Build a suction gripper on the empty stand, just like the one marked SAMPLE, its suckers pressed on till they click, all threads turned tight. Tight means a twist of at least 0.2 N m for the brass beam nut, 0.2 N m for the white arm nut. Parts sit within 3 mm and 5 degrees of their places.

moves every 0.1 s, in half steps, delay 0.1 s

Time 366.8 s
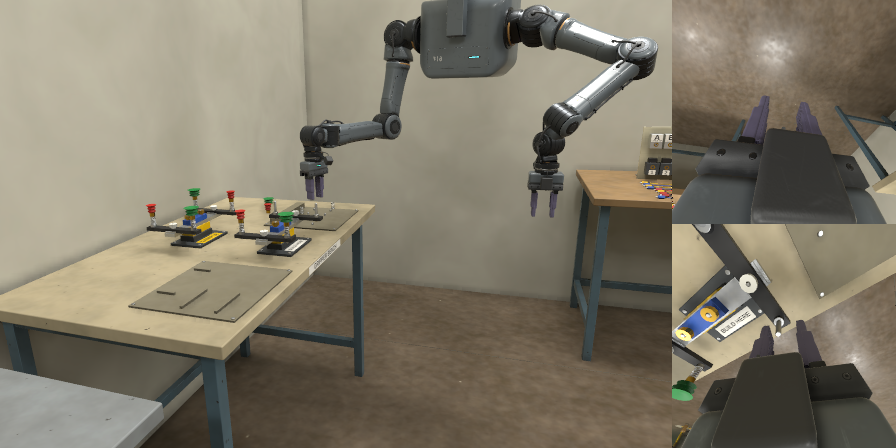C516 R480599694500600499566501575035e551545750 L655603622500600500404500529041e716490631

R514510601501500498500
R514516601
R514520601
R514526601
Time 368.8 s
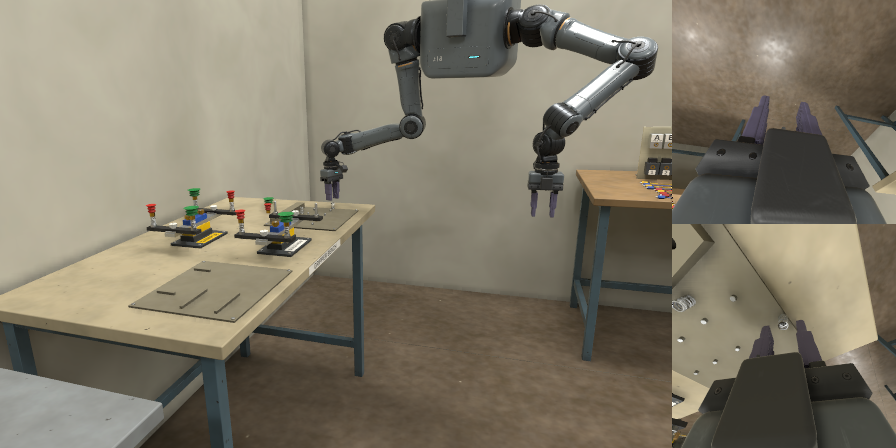C516 R493624784501600500566500575035e577545766 L655603622500600500404500529041e716490631

hold
hold
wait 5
R498520499
R496538499501500503500
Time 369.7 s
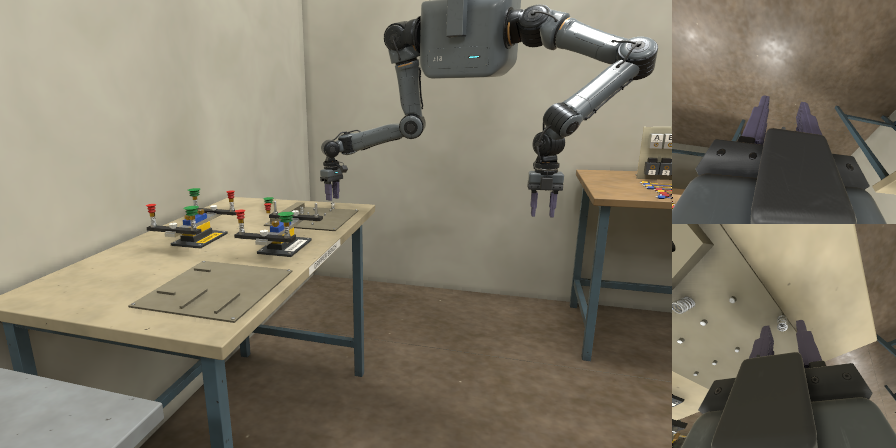C516 R493624784501600500566500575035e576545768 L655603622500600500404500529041e716490631

R497536501
R497524501
R498512499
hold
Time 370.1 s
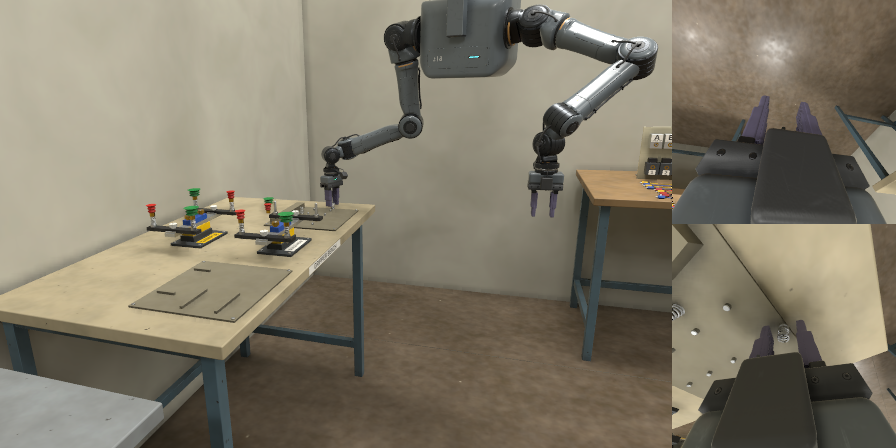C516 R493631784500600500566500575035e575545771 L655603622500600500404500529041e716490631

R500500500
R500500500500500500472
hold
hold
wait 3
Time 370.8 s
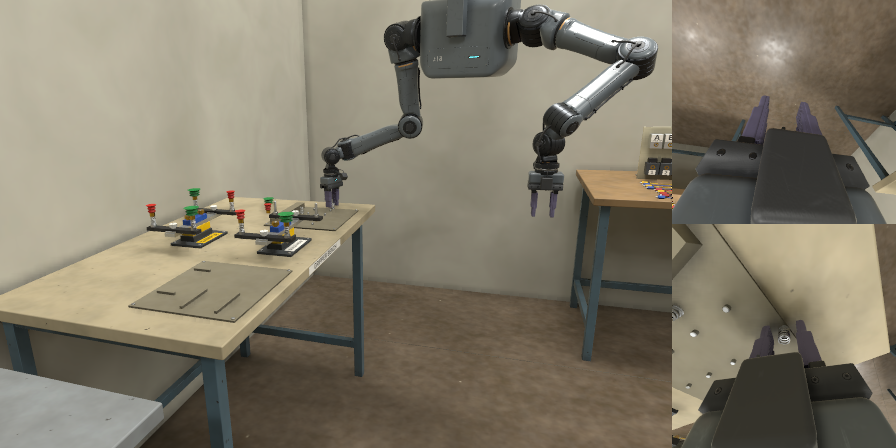C516 R493631784500600500566500575021e575545771 L655603622500600500404500529041e716490631

hold
hold
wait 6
R499484487
R497468472
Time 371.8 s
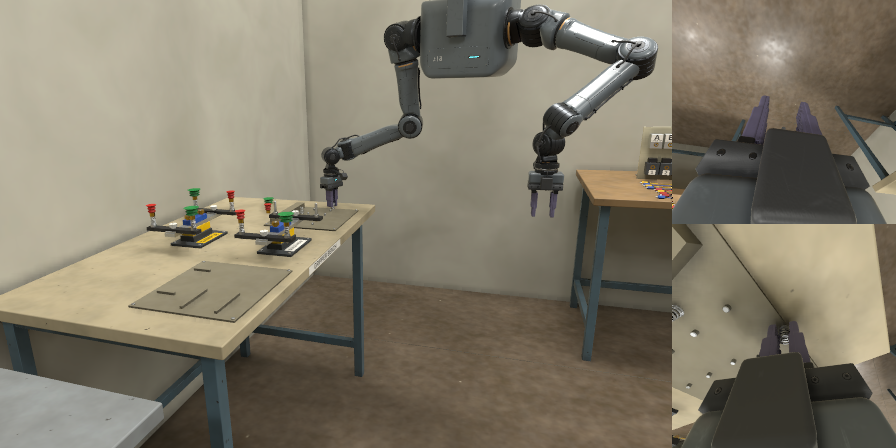C516 R492630783499600500566500575017e576545770 L655603622500600500404500529041e716490631

R493462442
R491462417
R489460406
R490460404
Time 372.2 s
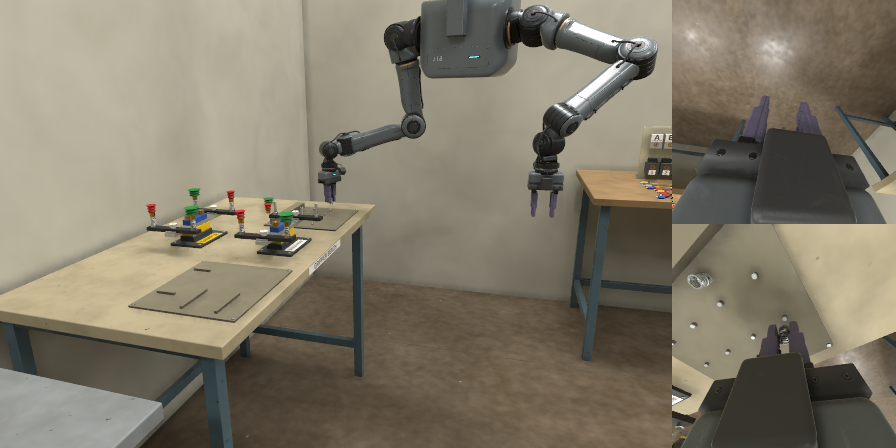C516 R490621767499600500566500575017e578545766 L655603622500600500404500529041e716490631

R490460404
R489460406
R489462406
R488464403
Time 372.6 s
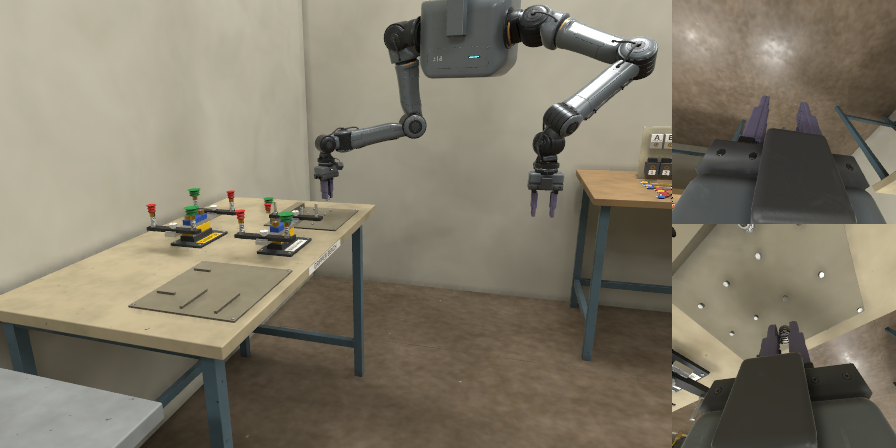C516 R488612746499600500566500575017e575546766 L655603622500600500404500529041e715490631

R489466401
R486468402
R487474400
R487476400
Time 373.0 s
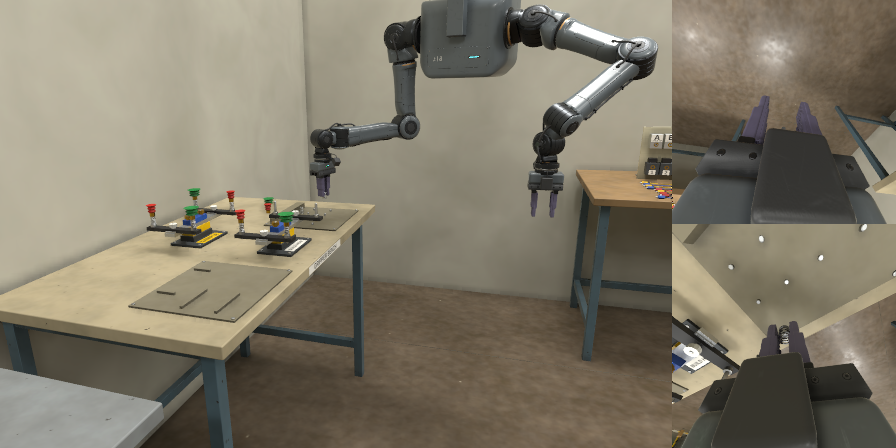C516 R485606724500600500566500575017e566547763 L655603622500600500404500529041e716490631

R487478400
R487478400
R489478401
R489480408
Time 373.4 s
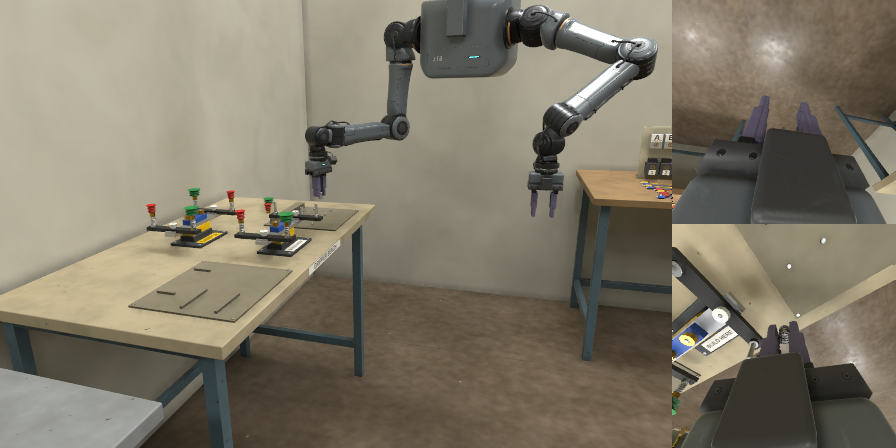C516 R482601702500600500566500575017e555546755 L655603622500600500404500529041e716490631

R492484422
R493486438
R496490456
R497494472
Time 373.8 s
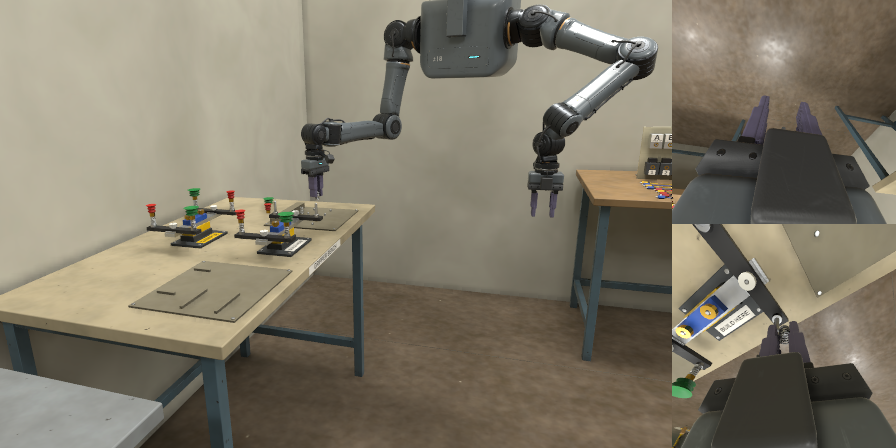C516 R480598687500600500566500575017e548544748 L655603622500600500404500529041e716490631

R497498486
hold
hold
hold
hold
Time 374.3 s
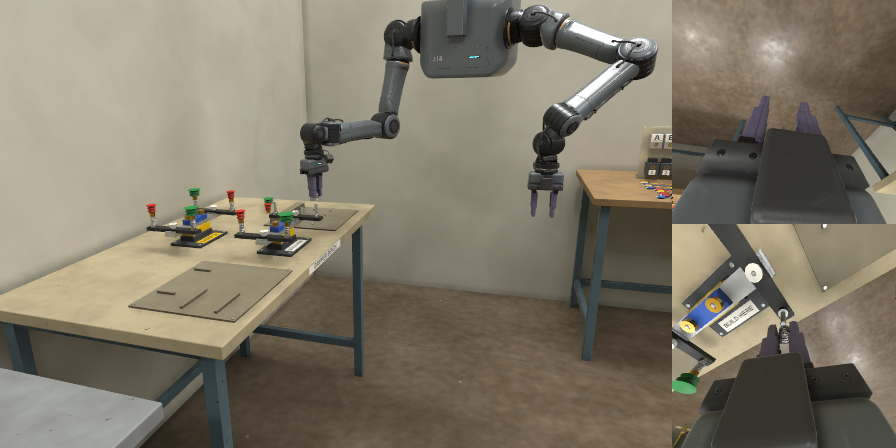C516 R480597686500600500566500575017e547544747 L655603622500600500404500529041e716490631

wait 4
R500502500
R498506499502500501500
R497510501
R497510501
R497510501
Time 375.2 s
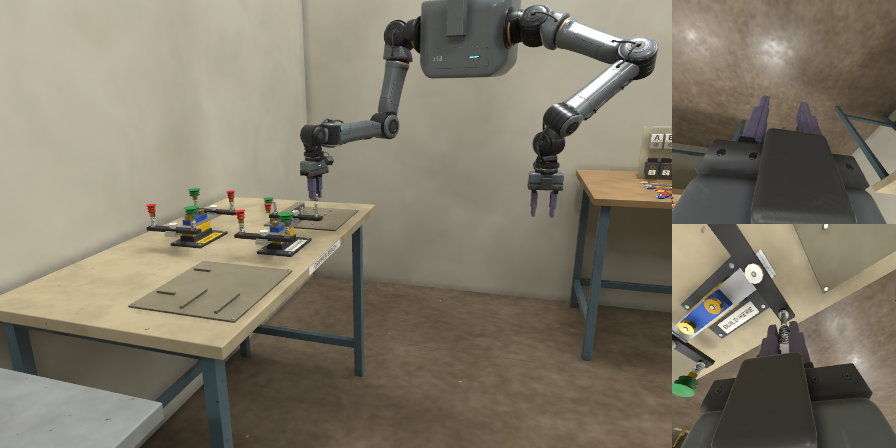C516 R479599686499600501566500575017e546543747 L655603622500600500404500529041e716490631

R498510499
R500510500
R500510500
R500512500
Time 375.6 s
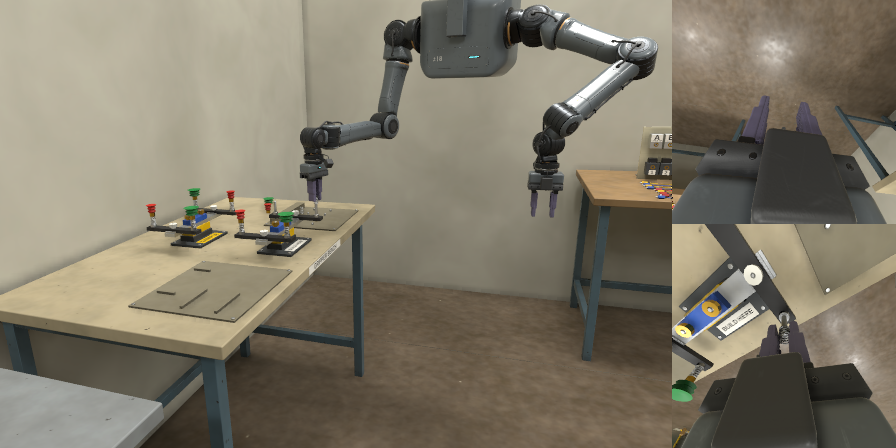C516 R479602686499600501566500575017e546543747 L655603622500600500404500529041e716490631

R500510500
R500510500
R500510500
R500510500
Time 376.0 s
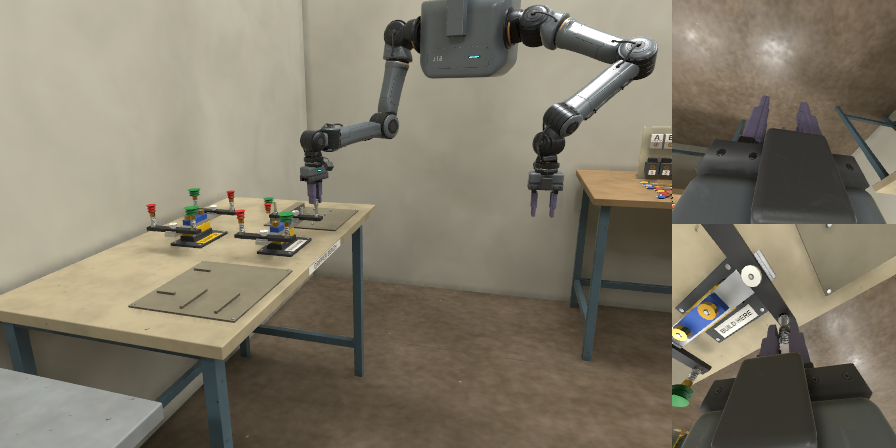C516 R479604686499600501566500575017e546543747 L655603622500600500404500529041e716490631

R500510500
R500510500
R500510500
R500510500
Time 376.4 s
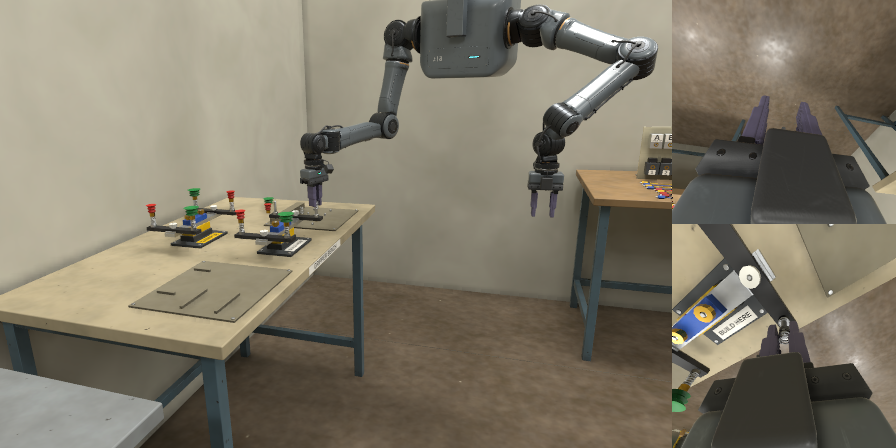C516 R479606686499600501566500575017e546543747 L655603622500600500404500529041e716490631

R500510500
R500510500
R500510500
R500510500
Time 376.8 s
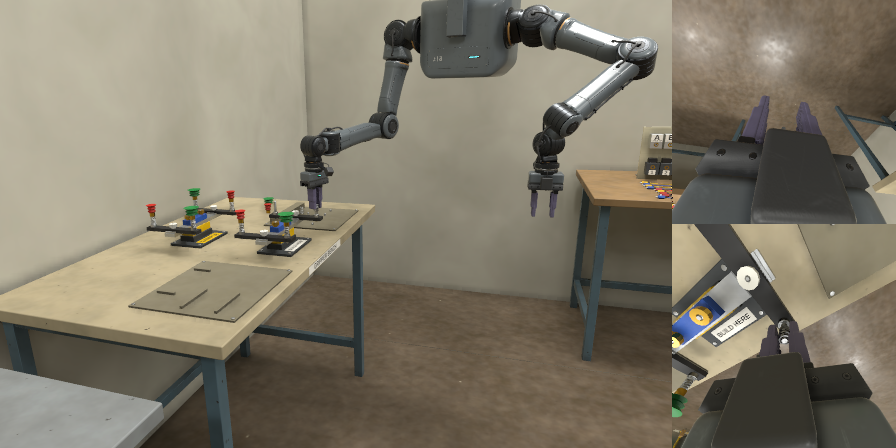C516 R479609686499600501566500575017e545543747 L655603622500600500404500529041e716490631

R500510500
R500510500
R500508500
hold
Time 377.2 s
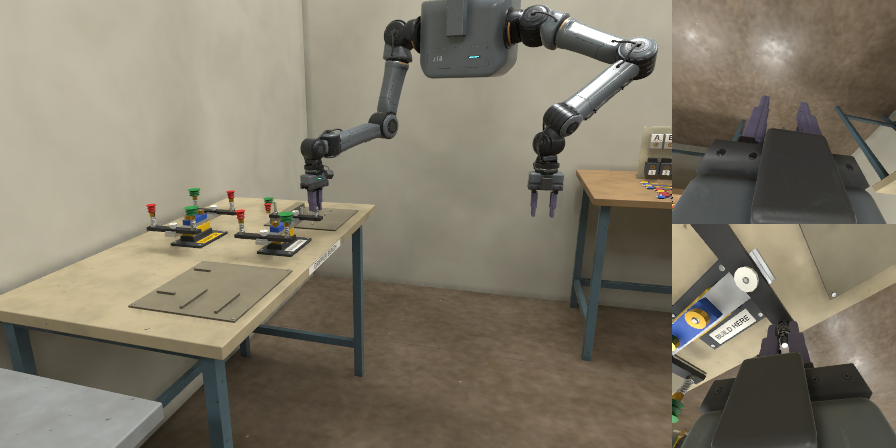C516 R479611686499600501566500575017e545543747 L655603622500600500404500529041e716490631

hold
hold
R500500500500500500511
hold
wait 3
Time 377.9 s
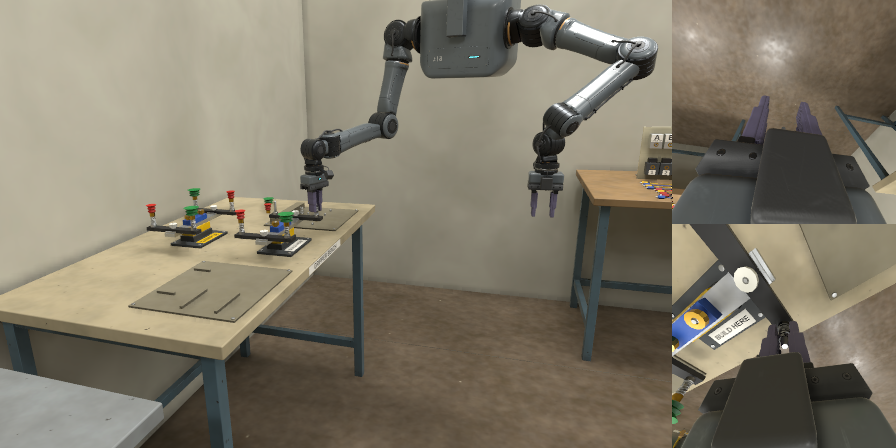C516 R479611686499600501566500575026e545543747 L655603622500600500404500529041e716490631

hold
R500490500
R500470500
R499452509500500500507
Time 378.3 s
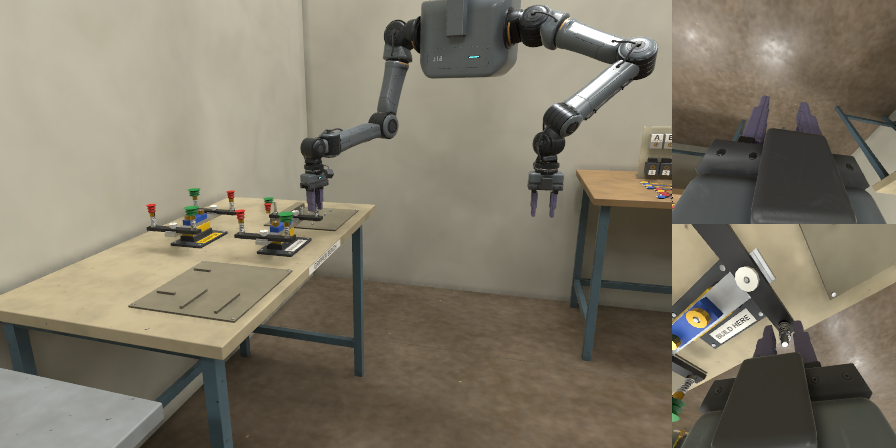C516 R479608686499600501566500575028e546543747 L655603622500600500404500529041e716490631

R497442519
R491452542500496500500
R484474571500490500500
R478498591501488498500
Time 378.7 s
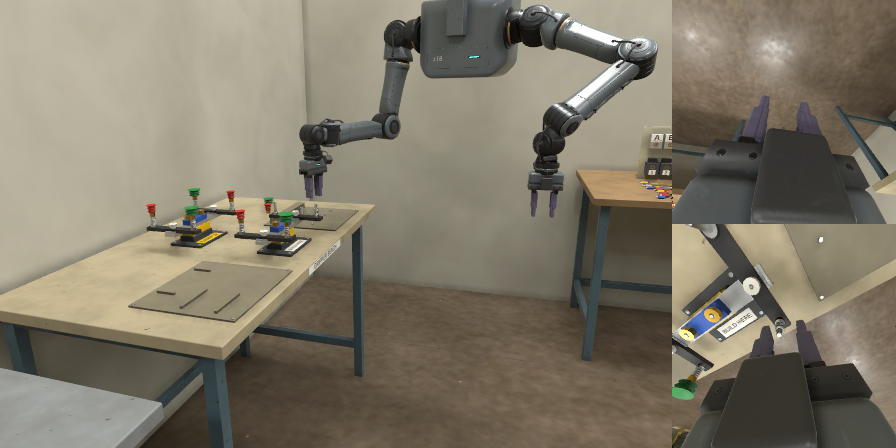C516 R477598695499600500563501577035e549545751 L655603622500600500404500529041e716490631

R477512595501486498500
R478522594500486500500
R480532595500488500500
R478536594500488500500
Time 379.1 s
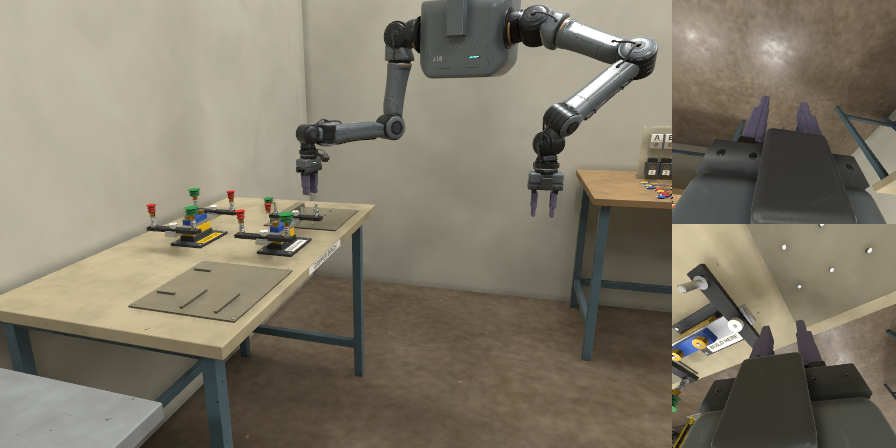C516 R473602716499600500555500583035e554546757 L655603622500600500404500529041e716490631

R478536591500486500500
R480536590500488500500
R479538592502488501500e490500522
R478538591502488501500
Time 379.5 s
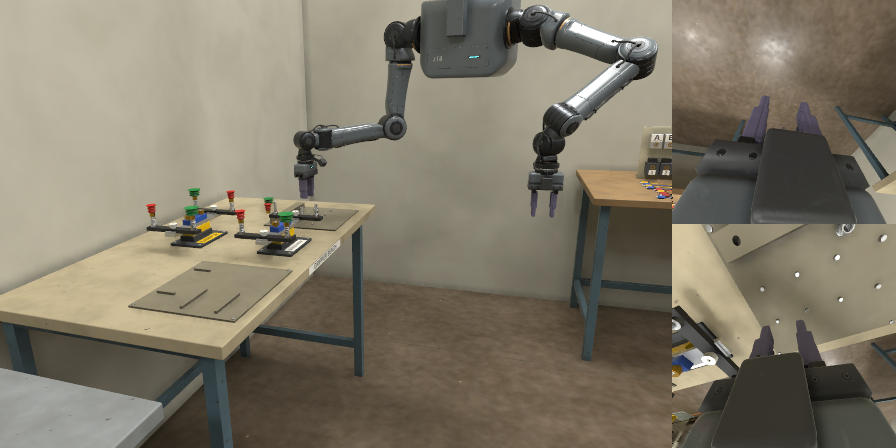C516 R468611736499600500547500589035e554546761 L655603622500600500404500529041e716490631

R477536593500488500500
R482536589500488500500
R481534586500488500500
R482530577500488500500
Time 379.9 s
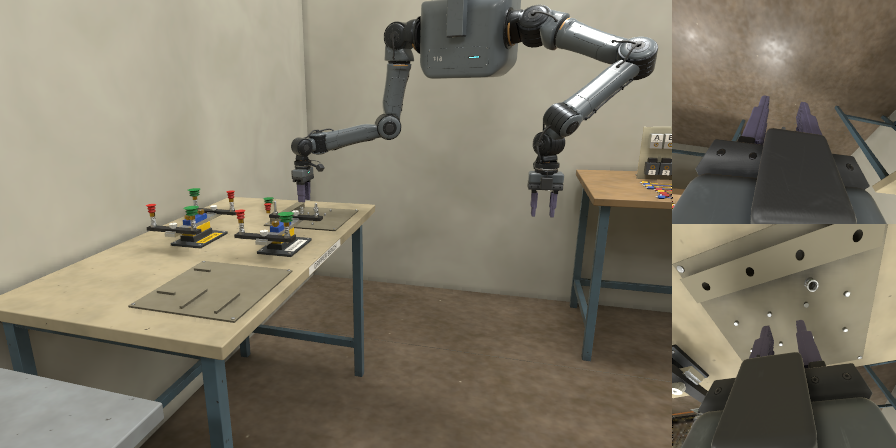C516 R464619756500600500538500593035e550546767 L655603622500600500404500529041e716490631

R483524561500492500500
R489518545500494500500
R493512532500496500500
R497508519
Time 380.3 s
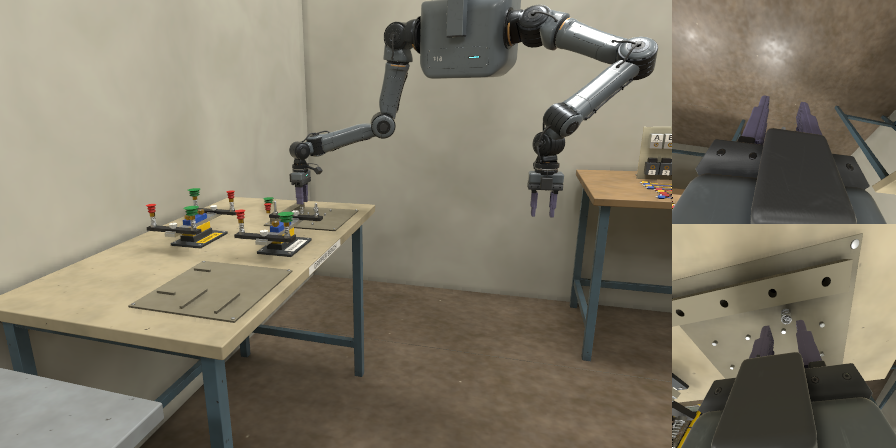C516 R461623767500600500533500594035e547545771 L655603622500600500404500529041e716490631

hold
hold
hold
hold
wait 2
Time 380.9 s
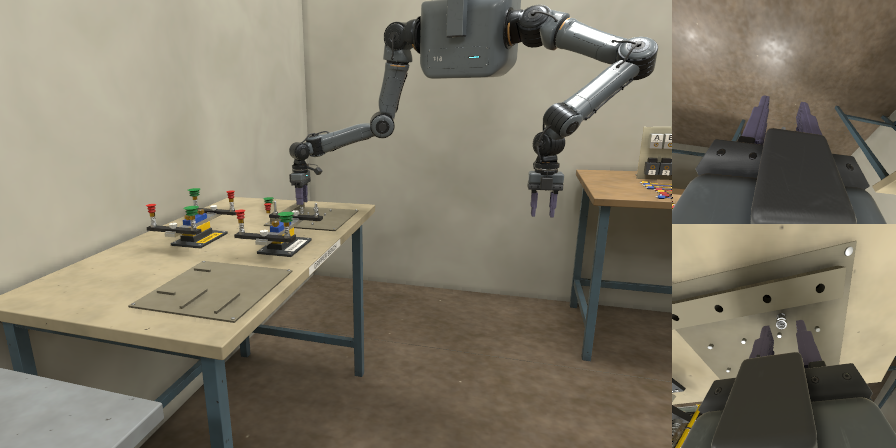C516 R461623768500600500533500594035e546544772 L655603622500600500404500529041e716490631

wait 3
R498520496
R497538493
R501538496
R500526500
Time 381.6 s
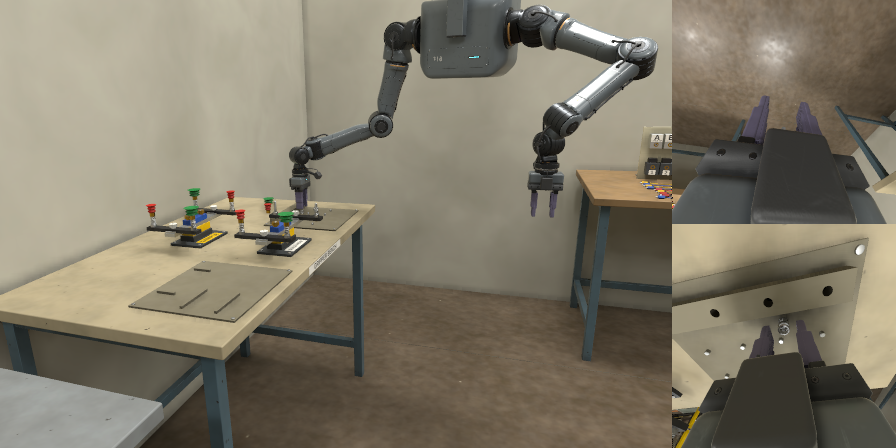C516 R461630767500600500533500594035e544544773 L655603622500600500404500529041e716490631

R500514500
hold
R500500500500498500500
R500500500500498500472
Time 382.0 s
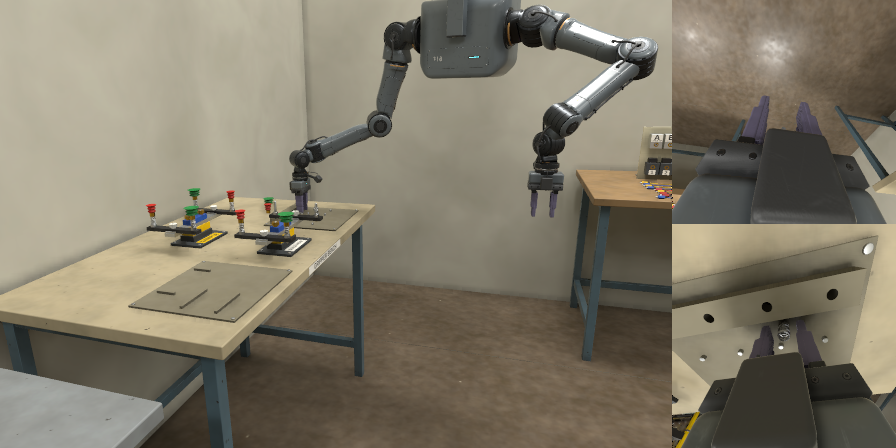C516 R461631767500600500533500595035e543544774 L655603622500600500404500529041e716490631

hold
hold
hold
hold
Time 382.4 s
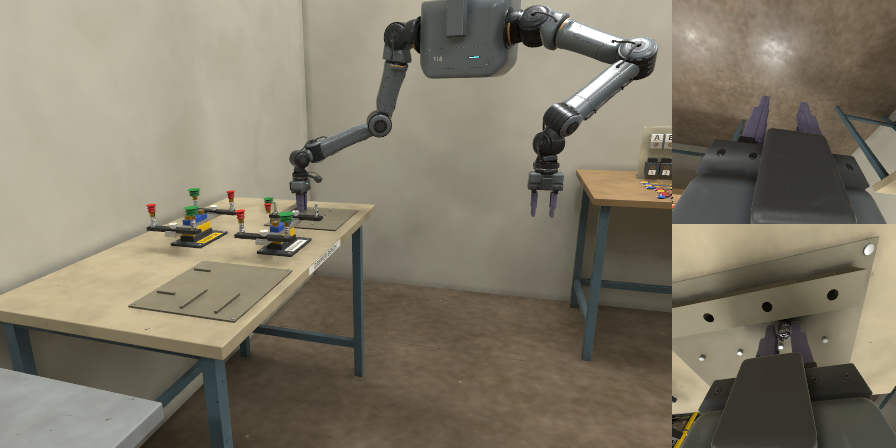C516 R461631767500600500532500595016e543544774 L655603622500600500404500529041e716490631

hold
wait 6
R498484489
R495466475
R487456448
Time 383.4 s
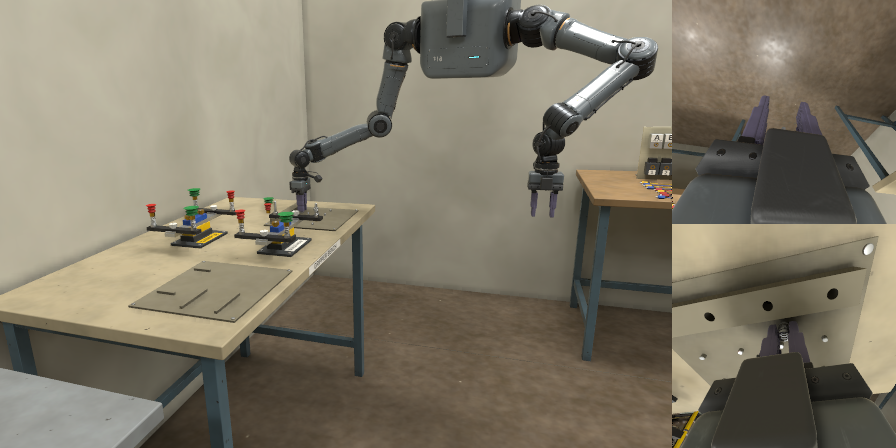C516 R461629765500600500532500595016e544544772 L655603622500600500404500529041e716490631

R482454426
R479452413
R480454412
R480454412
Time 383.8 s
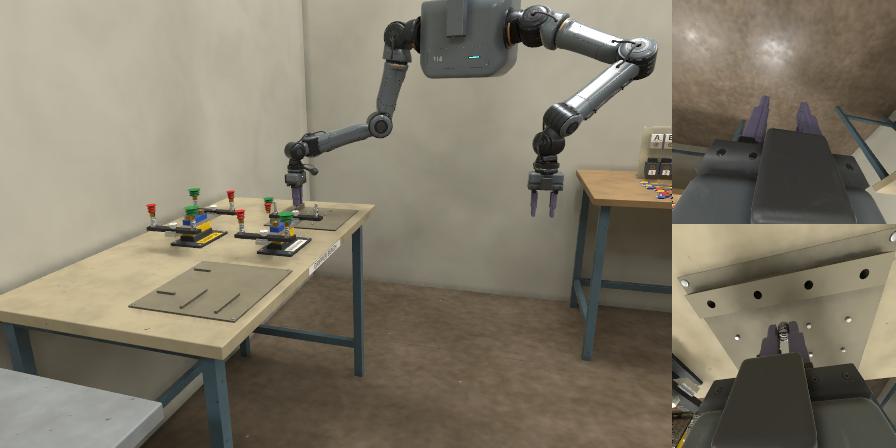C516 R457619749500600500532500595016e542544764 L655603622500600500404500529041e716490631

R480454412
R479454413
R479454413
R478456411
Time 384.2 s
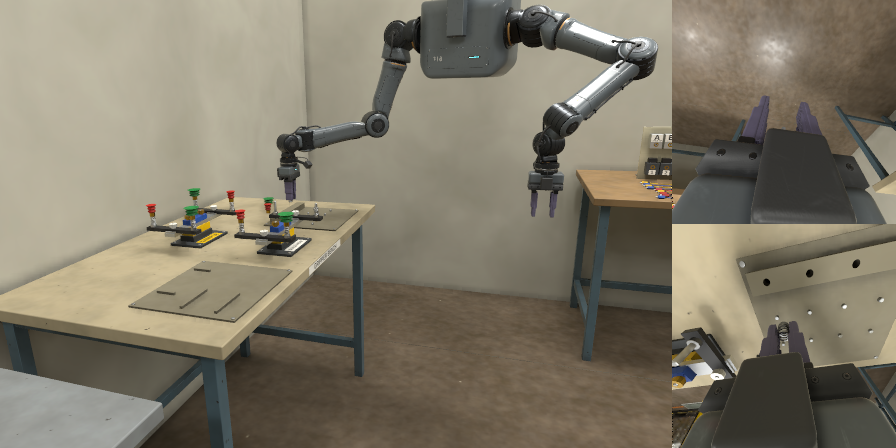C516 R452609730500600500532500595016e536542756 L655603622500600500404500529041e716490631

R476460410
R478468411
R480474415
R484480427
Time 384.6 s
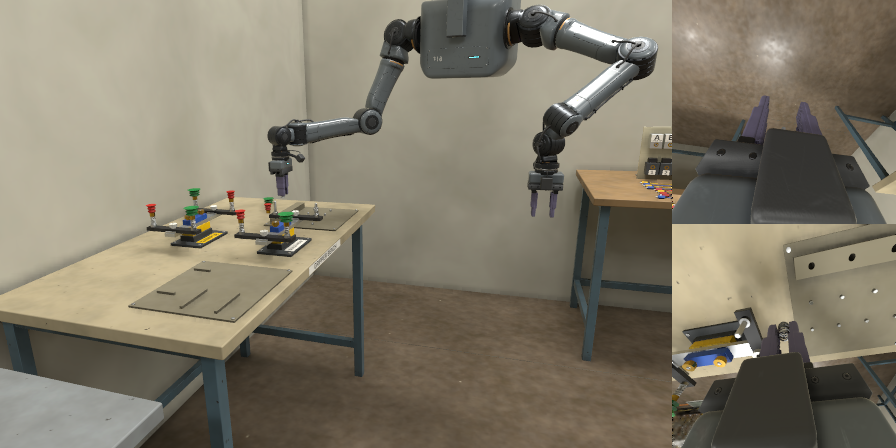C516 R447600710500600500532500595016e527537747 L655603622500600500404500529041e716490631

R486486442
R491494460
R493496474
hold
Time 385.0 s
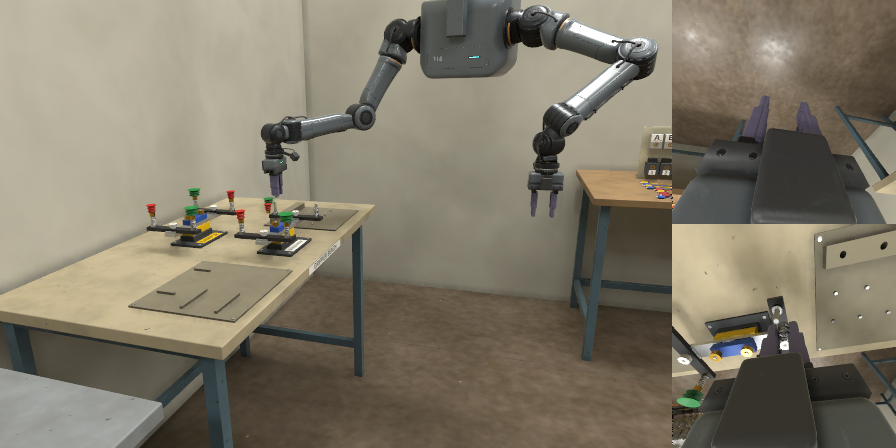C516 R444598699500600500532500595016e522533742 L655603622500600500404500529041e716490631

R499500497
hold
hold
R500498500502500501500
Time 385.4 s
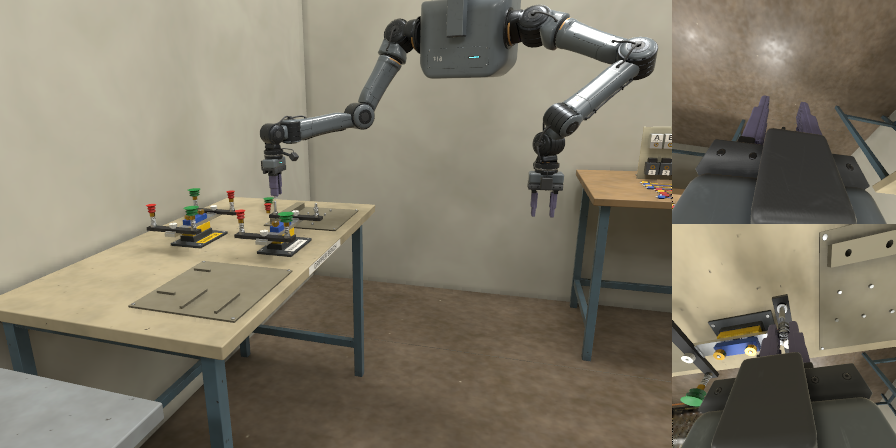C516 R444598698500600500532500595016e522533742 L655603622500600500404500529041e716490631

hold
R500500500
hold
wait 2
R498502499
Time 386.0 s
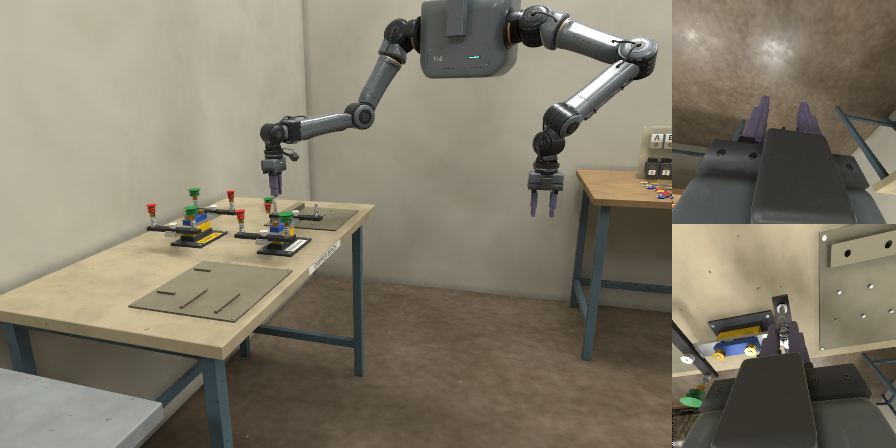C516 R444598698499600501532500595016e522533742 L655603622500600500404500529041e716490631

R497506498498500499500
R496510499
R497510501
R498510499
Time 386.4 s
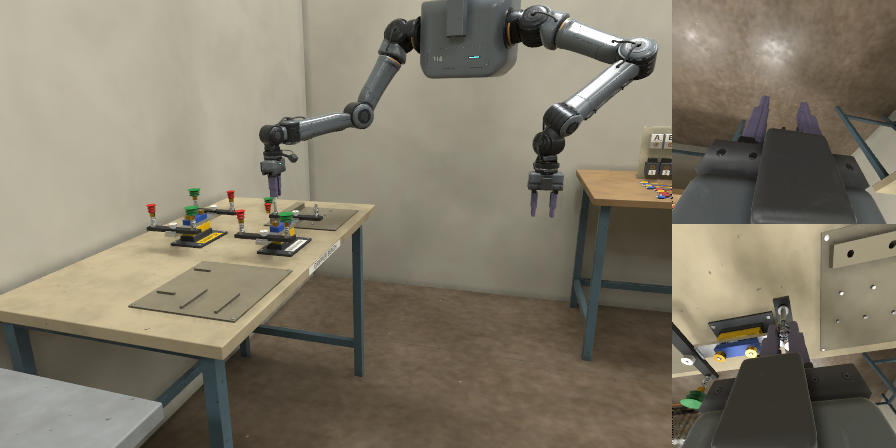C516 R443599698500600500532500595016e521532742 L655603622500600500404500529041e716490631

R500512500
R500512500
R500512500
R500512500
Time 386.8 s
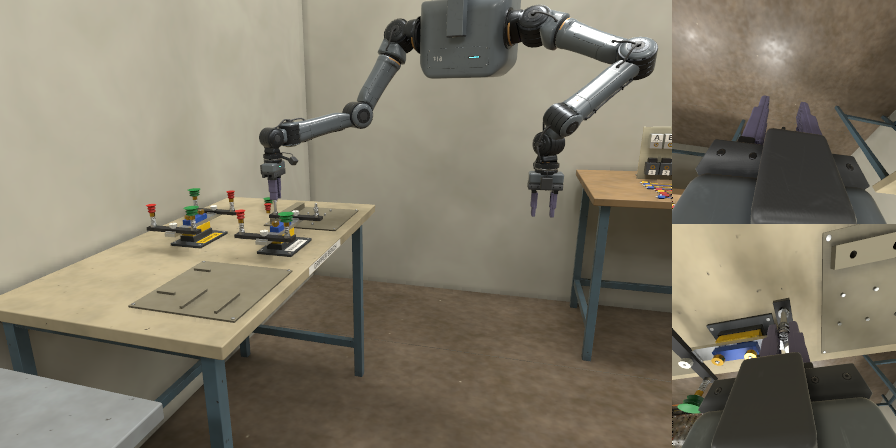C516 R443602698500600500532500595016e520532742 L655603622500600500404500529041e716490631

R500512500
R500510500
R500510500
R500512500
